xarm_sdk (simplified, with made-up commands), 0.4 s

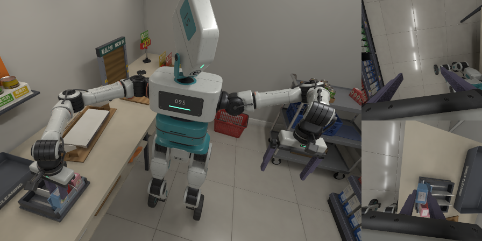R 559 -359 158, -1 -21 -98, -2 -98 21, 35. L 327 441 308, 0 0 -100, 0 -100 0, 128. Base. Camera 858 147 851, -78 -15 -60, -24 97 7
right.set_servo_cartesian([558.6, -359.2, 157.7, 168.0, 0.1, -1.0])
right.set_gripper_position(233)
left.set_servo_cartesian([326.5, 441.0, 307.7, 180.0, 0.0, 0.0])
left.set_gripper_position(850)
base.move(0.0, 0.0, 0.0)

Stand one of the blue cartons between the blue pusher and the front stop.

right.set_servo_cartesian([557.5, -393.2, 147.7, 168.1, 0.0, -1.0])
right.set_gripper_position(220)
left.set_servo_cartesian([326.4, 441.1, 307.7, 180.0, 0.0, 0.0])
base.move(-0.1, 0.0, 0.0)
